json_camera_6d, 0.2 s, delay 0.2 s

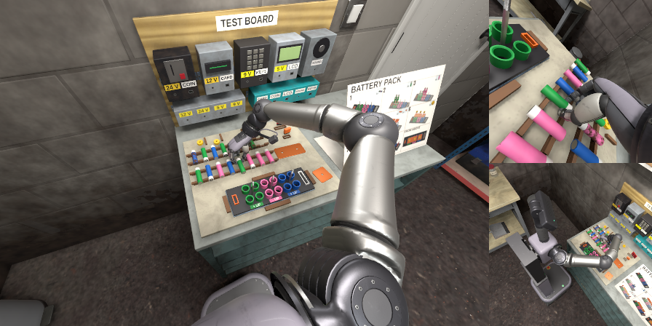R -20 -8 652, 4 69 72, -94 27 -20, 6, tips 13 26 104, 13 53 105, 5 37 59, -8 34 53. Base. Head -25 52. Camera 1386, 0 -61 -79
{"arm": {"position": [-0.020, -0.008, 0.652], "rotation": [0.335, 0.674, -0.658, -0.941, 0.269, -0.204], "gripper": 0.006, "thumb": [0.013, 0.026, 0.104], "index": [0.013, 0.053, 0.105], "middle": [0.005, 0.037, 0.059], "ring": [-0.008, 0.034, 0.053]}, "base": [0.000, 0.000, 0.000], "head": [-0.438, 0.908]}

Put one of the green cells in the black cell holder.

{"arm": {"position": [-0.026, -0.030, 0.656], "rotation": [0.334, 0.848, -0.411, -0.941, 0.271, -0.205], "gripper": 0.000, "thumb": [0.013, 0.032, 0.103], "index": [0.013, 0.048, 0.104], "middle": [0.005, 0.037, 0.057], "ring": [-0.008, 0.035, 0.050]}, "base": [0.000, 0.000, 0.000], "head": [-0.438, 0.908]}
